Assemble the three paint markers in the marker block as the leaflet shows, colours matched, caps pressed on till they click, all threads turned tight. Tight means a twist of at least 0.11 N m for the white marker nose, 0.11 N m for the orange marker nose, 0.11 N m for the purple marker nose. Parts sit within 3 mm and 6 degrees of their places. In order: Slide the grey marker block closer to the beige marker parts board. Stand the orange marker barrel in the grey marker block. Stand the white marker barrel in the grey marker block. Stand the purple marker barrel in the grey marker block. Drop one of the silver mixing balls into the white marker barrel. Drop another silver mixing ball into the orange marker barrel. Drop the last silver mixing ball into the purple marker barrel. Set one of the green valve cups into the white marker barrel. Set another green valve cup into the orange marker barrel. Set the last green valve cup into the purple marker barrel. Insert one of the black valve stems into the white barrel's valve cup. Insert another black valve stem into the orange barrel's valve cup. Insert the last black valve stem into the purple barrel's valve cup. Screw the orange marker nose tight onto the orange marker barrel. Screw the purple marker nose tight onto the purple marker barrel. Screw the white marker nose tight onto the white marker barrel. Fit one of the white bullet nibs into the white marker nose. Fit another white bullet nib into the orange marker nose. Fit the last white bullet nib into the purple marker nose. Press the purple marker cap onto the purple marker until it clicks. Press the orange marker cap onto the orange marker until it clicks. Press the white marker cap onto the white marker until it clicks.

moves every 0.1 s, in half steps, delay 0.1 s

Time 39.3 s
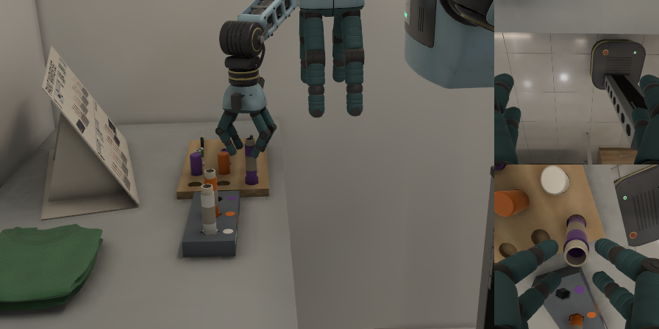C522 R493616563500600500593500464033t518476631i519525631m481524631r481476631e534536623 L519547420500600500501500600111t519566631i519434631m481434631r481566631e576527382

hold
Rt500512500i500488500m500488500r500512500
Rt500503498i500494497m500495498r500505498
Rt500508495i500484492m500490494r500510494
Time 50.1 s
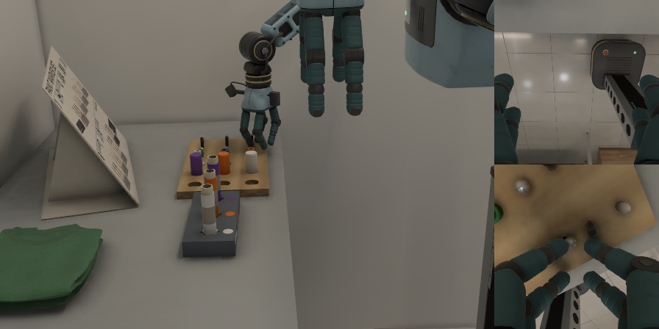C522 R500631618500600500555500584014t519485631i519515631m481515631r481485631e561534636 L519547420500600500501500600111t519566631i519434631m481434631r481566631e575526382

hold
hold
R502496498
R499494494
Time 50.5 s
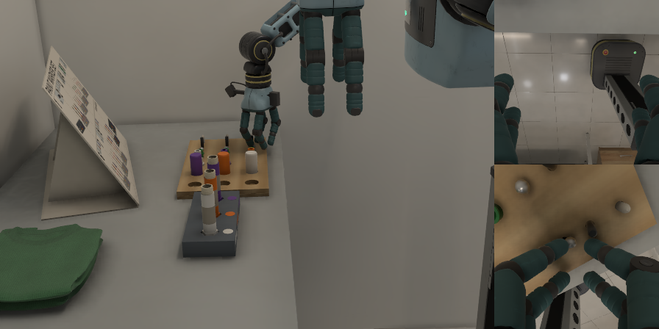C522 R500631618500600500555500584014t519485631i519515631m481515631r481485631e561534636 L519547420500600500501500600111t519566631i519434631m481434631r481566631e575526382

R497498492
R497502492
R497508494
R500510496
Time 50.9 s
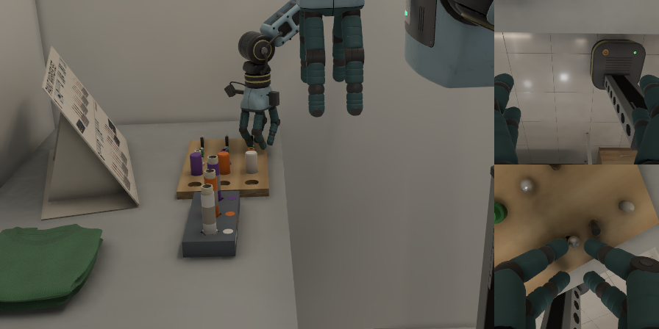C522 R500631617500600500555500584013t519485631i519515631m481515631r481485631e561534636 L519547420500600500501500600111t519566631i519434631m481434631r481566631e575526382

R502510498e488500497
R502508498e492496499
R502506500
hold
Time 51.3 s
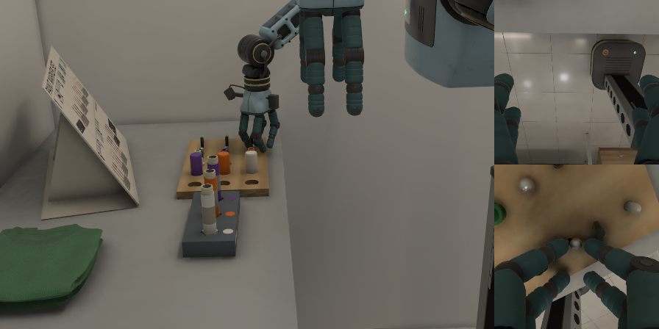C522 R500633616500600500555500584013t519485631i519515631m481515631r481485631e560534635 L519547420500600500501500600111t519566631i519434631m481434631r481566631e576526382

hold
R502500500
hold
Ri500501500
Rt500505500i500495500m500495500r500506500
hold
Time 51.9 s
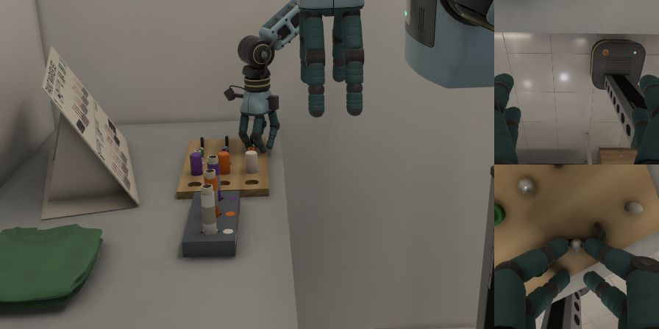C522 R500633616500600500555500584013t519485631i519514631m481515631r481485631e559534635 L519547420500600500501500600111t519566631i519434631m481434631r481566631e575527382

Rt500505500i500495500m500494500
Rt500500499i500500499m500494500r500506500
Rm500494500r500506500
Rt500504499i500495499m500497499r500503499
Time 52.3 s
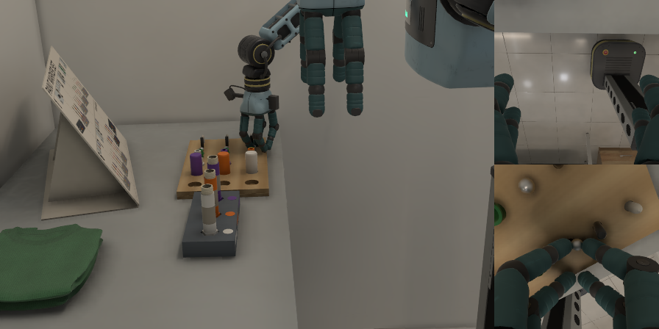C522 R500633616500600500555500584009t519488631i519513631m481508631r481492631e559534635 L519547420500600500501500600111t519566631i519434631m481434631r481566631e575527382

Rt500505499i500493498m500497498r500502498
hold
R502492500
R502476500
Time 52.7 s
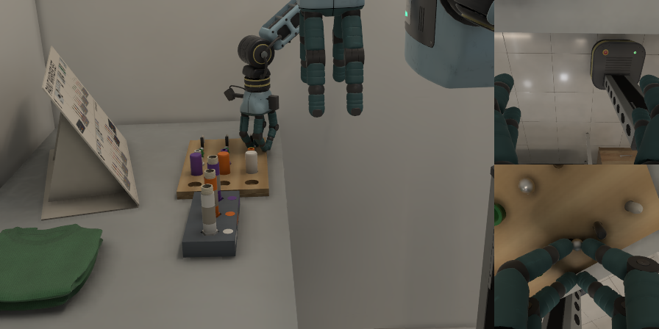C522 R500633616500600500555500584007t519489631i519512631m481507631r481493631e559534635 L519547420500600500501500600111t519566631i519434631m481434631r481566631e575527382

R500460496
R499450490
R497448472
R493448448
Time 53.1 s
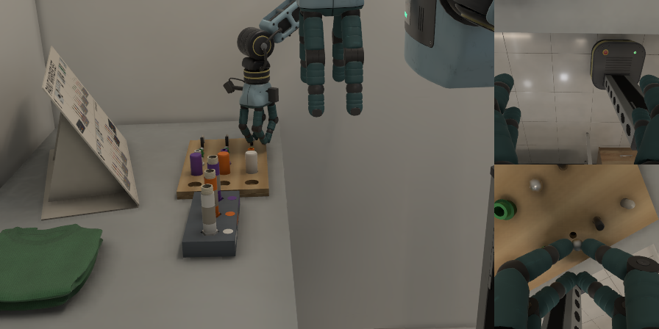C522 R499627615500600500555500584007t519489631i519512631m481507631r481493630e561533636 L519547420500600500501500600111t519566631i519434631m481434631r481566631e575527382

R488450419
R484452395
R482456381
R481458373
